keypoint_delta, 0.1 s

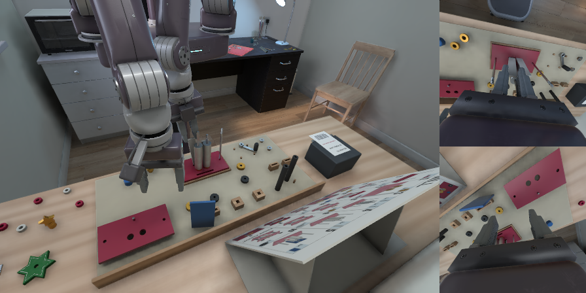R -105 354 281, 0 100 0, -100 0 -9, 66. L -68 356 462, 12 99 6, 89 -14 42, 21. Base. Camera 497, 3 65 76, 100 -5 0

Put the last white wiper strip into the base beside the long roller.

R500500500 L501504499481503492518498509
